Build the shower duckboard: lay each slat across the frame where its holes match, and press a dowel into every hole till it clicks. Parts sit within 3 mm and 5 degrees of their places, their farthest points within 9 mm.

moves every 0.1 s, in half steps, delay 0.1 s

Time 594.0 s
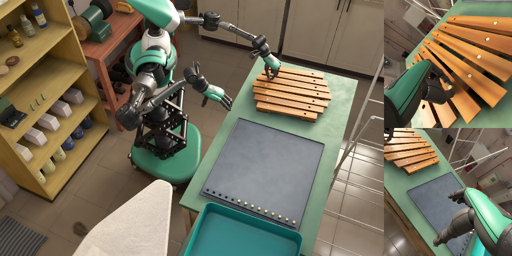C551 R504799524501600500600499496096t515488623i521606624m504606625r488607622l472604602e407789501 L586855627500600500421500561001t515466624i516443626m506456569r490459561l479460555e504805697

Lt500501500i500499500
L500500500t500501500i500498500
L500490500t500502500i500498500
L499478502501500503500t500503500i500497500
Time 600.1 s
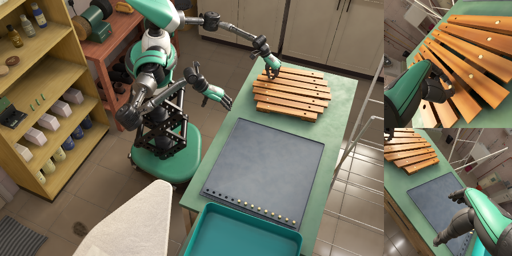C551 R504799524501600500600499496096t515488623i521606624m504606625r488607622l472604602e408789501 L586855627501600500420500560001t515464625i516442625m506456569r490459561l479460555e504805697

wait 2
Lt500498499i500502499
L500500500t500501500i500501500
Li500499500
L500498500t500502500i500498500
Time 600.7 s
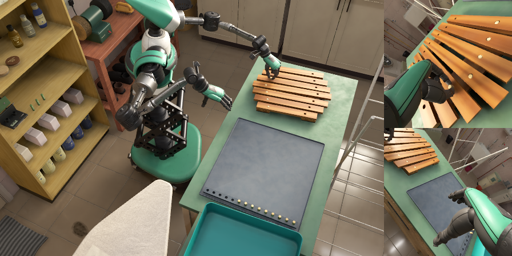C551 R504799524501600500600499496096t515488623i521606624m504606625r488607622l472604602e408789501 L586855627501600500420500560001t515465624i516441626m506456569r490459561l479460555e504805697

L498488499t500502500i500497500
L497476501501500503500t500503500i499497500
L492472506505500506500t500508500i499492500m500500502r500500502l500500502
L486476510507500511500t500513500i499487500l500501502
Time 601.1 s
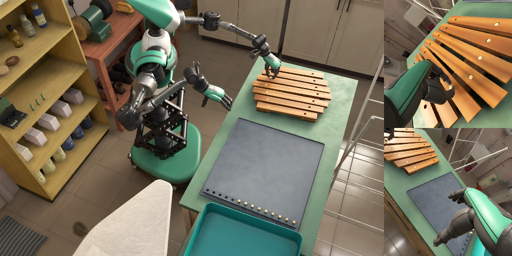C551 R504799524501600500600500496096t515488623i521606624m504606625r488607622l472604602e408789501 L586852627499600501420499560006t514468624i515438626m506456569r490459561l479460555e504804697

L484482510507500511500t501512500i500489500m500500502r500501503l500501503
L487486508506500508500m500500502r500500502l500500502
L492494504505500506500m500500502r500500502l500500502
Lt500501500m500500502
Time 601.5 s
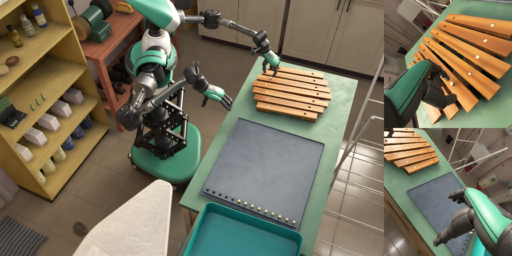C551 R504799524501600500600499496096t515488623i521606624m504606625r488607622l472604602e408789501 L583849629493600506420491560024t515480625i515426626m506456572r490459565l479461559e505801697

L500500500m500500502
hold
L499500502
L494508506
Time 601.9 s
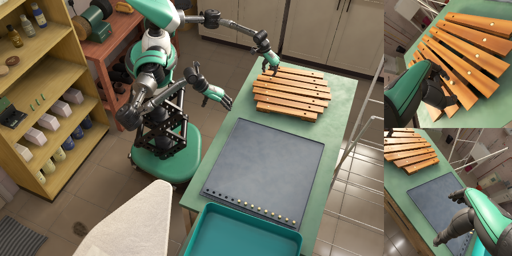C551 R504799524501600500600499496096t515488623i521606624m504606625r488607622l472604602e408789501 L583849629492600506420490560025t515481625i515425626m506456574r490459565l478461559e505801697

L489518513r500500501
L492524512
L496526505e498504506
L500530500
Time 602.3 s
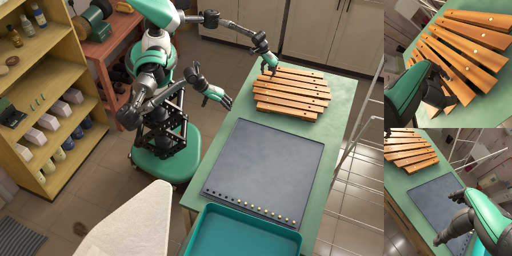C551 R504799524501600500600499496096t515488623i521606624m504606625r488607622l472604602e408789501 L581852631493600506420491560025t515481625i515426625m506456574r490459566l478461560e504803700

L499540502
L501548504
L499552508
L498552514i499496501
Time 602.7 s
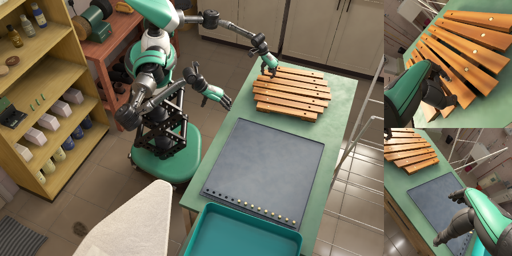C551 R503799524501600500600499496096t515488623i521606624m504606625r488607622l472604602e407789501 L582855630495600504420494560023t515481625i515429624m506456574r490459566l478461560e503804700

L498548518i499495502
Li499493502
L499542516i499491503
Li498490503
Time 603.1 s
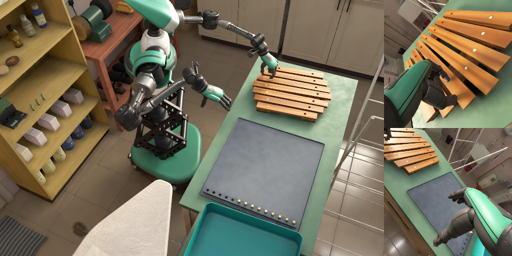C551 R503799524501600500600499496096t515488623i521606624m504606625r488607622l472604602e407789501 L582856631496600503421495560022t515481625i516431624m506456574r490459566l478461560e503805700

Li498489503
L500540513i498488502
L499526508i497488502
L501508504i497487502
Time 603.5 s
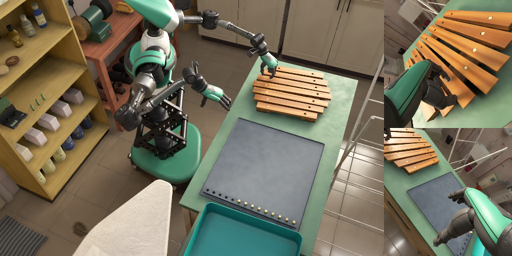C551 R503799524501600500600499496096t515488623i521606624m504606625r488607622l472604602e408789501 L581855631495600503421494560023t515481625i516429625m506456574r490459566l478461560e503805701

L504480499502500501500i497487501
L506456494497500495500
L507446490494500492500i500498499
L502458492494500492500i501507499
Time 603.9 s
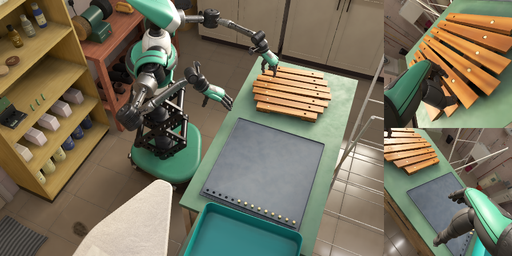C551 R505799524500600500600500496096t515488623i521606624m504606625r488607622l472604602e408789501 L583848630498600502420497561029t515481625i513417626m506456574r490459566l478461560e503802702

L501480496495498494500i502508499
Li501506500
L502502501500500500500
hold
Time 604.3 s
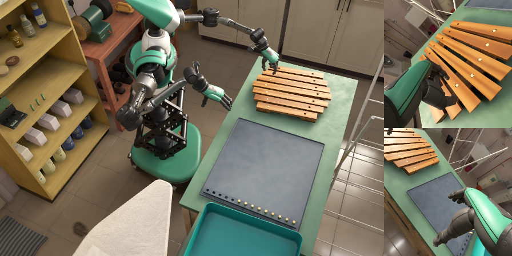C551 R504799524501600500600499496096t515488623i521606624m504606625r488607622l472604602e408789501 L583846629500600500420500560025t515481625i515425626m506456574r490459566l478461560e503802702

hold
B500496496
B501489490
B501481483
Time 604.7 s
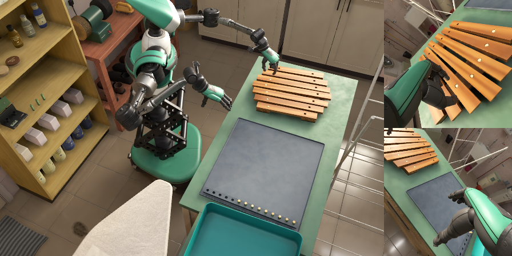C551 R503798522501600500600499495096t515488623i521606624m504606625r488607622l472604602e406789499 L583846626500600500421500561025t515481625i515425626m506456574r490459566l478461560e504802700

B501473476
B501466469
L497498495 B501459463
B501454458
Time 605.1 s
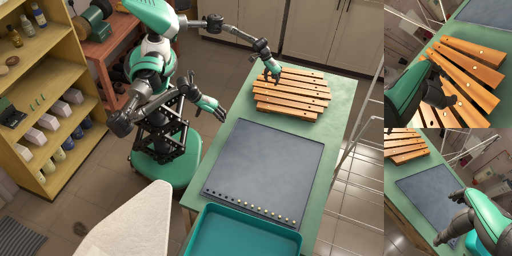C551 R493799501500600500599500486096t515488623i521606624m504606625r488607622l472604602e395789487 L582846598500600500426500568025t515481625i515425626m506456574r490459566l478461560e510802679

B501449454
B501446451
B501443448
B501441446
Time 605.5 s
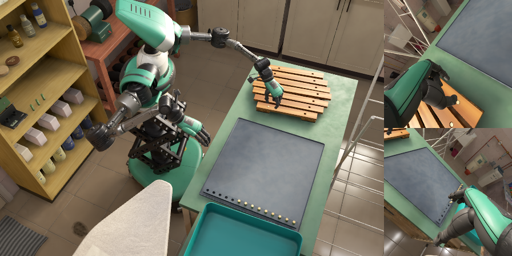C551 R474799470500600500596500473096t515488623i521606624m504606625r488607622l472604602e374789470 L575846553500600500437500578025t515481625i515425626m506456574r490459566l478461560e515802643

B500439445
B500440445
B500441446
B501444449
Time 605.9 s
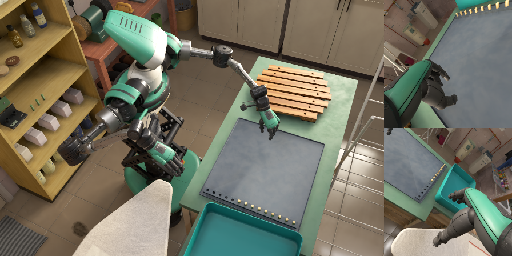C551 R446799438501600500590500457096t515488623i521606624m504606625r488607622l472604602e348789455 L560846504500600500450500587025t515481625i515425626m506456574r490459566l478461560e515802603

B501448453
B501453456
B501458461
L501498504 B501464467
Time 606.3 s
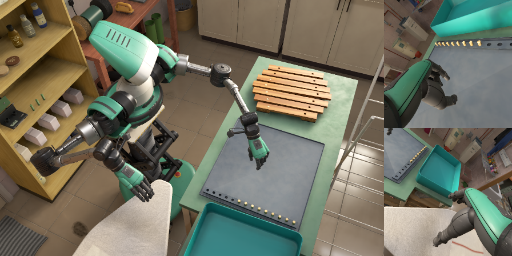C551 R420799416501600500584500446096t515488623i521606624m504606625r488607622l472604602e325789445 L541846466500600500462500592025t515481625i515425626m506456574r490459566l478461560e510802570

B501470473
B501478480
B501486487
B501494494
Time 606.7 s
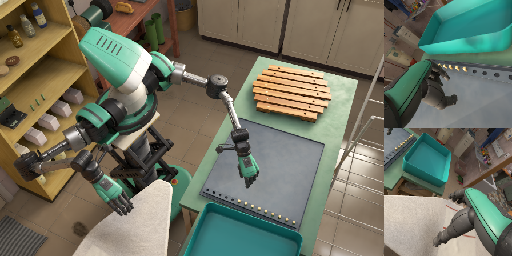C551 R406799406501600500581499441096t515488623i521606624m504606625r488607622l472604602e314789442 L531846449500600501468500595025t515481625i515425626m506456574r490459566l478461560e506802555

hold
hold
hold
hold
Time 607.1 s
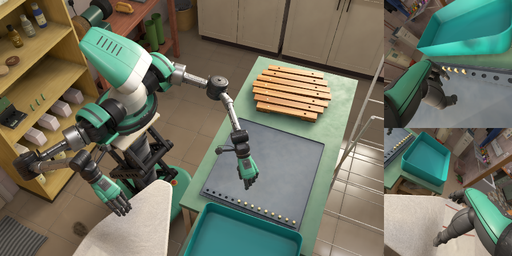C551 R407799407501600500580499441096t515488623i521606624m504606625r488607622l472604602e313789442 L531846449500600500468500595025t515481625i515425626m506456574r490459566l478461560e506802554

hold
L495500489t500496500i500507500
L489502476t500490500
L482504461t500494500i500507500
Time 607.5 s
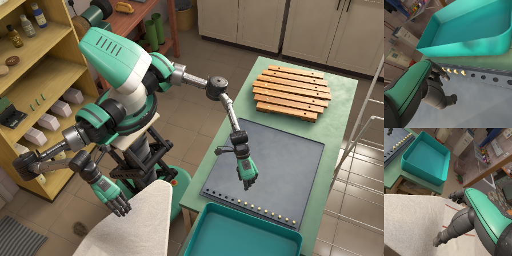C551 R406799406501600500580499441096t515488623i521606624m504606625r488607622l472604602e313789441 L530846446500600500468500595019t515477625i515430626m506456574r490459566l478461560e505802552

L477506451t500495500i500506500
L474508447i500505499
L477512452t500493499i501509498m500500499r500500498l501500499
L487518470t500499499i500502499m500501500r499500500l501500500
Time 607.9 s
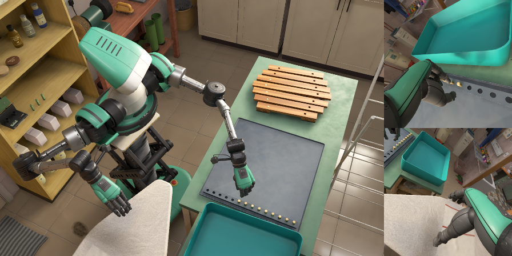C551 R406799406501600500580499441096t515488623i521606624m504606625r488607622l472604602e313789441 L525848436500600500468500595009t515471624i516437625m506456574r490459566l479461559e501802542

L494520487t500499500i500498500
L499514498m500500501r500500501
hold
hold
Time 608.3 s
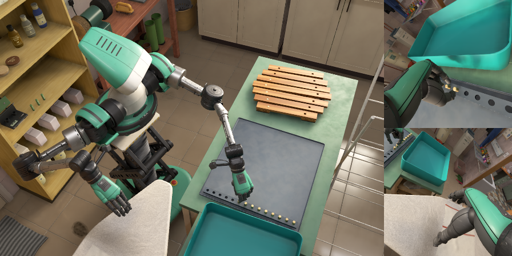C551 R406799406501600500580499441096t515488623i521606624m504606625r488607622l472604602e313789441 L524851434500600500468500595009t515470624i516436625m506456575r490459566l479461560e499804540

hold
L502510499
L506524498
L506532498
L506530498
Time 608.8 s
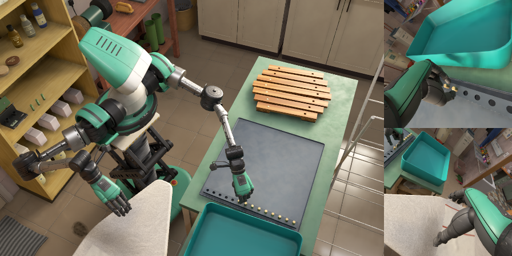C551 R406799406501600500580499441096t515488623i521606624m504606625r488607622l472604602e313789442 L525855434500600500468500595009t515470624i516436625m506456575r490459566l479461560e498805539

L502524499
L500518500
L500510500
hold
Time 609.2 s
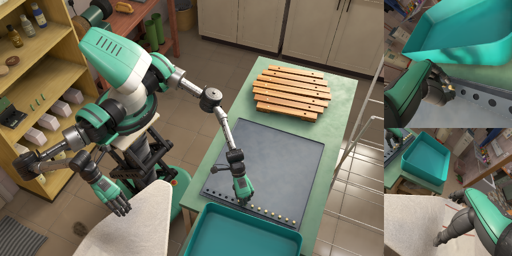C551 R406799406501600500580499441096t515488623i521606624m504606625r488607622l472604602e313789442 L526859434500600500468500595009t515470624i516436625m506456575r490459566l479461560e498807539

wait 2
Lt500494500i500503500
hold
Li500503500
Lt500497500i500504500
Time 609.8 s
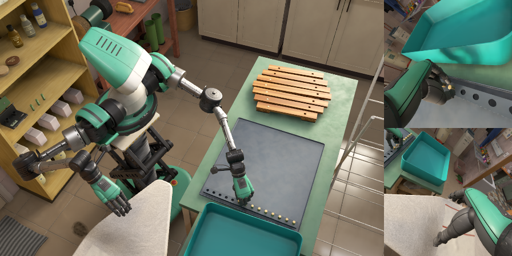C551 R406799406501600500580499441096t515488623i521606624m504606625r488607622l472604602e313789442 L525859434500600500468500595003t515465624i516438625m506456575r490459566l479461560e498807539

hold
Li500504500
Lt500497499i500501499m500500499r500500499l500500499
Lm500500497r500500498l500500498
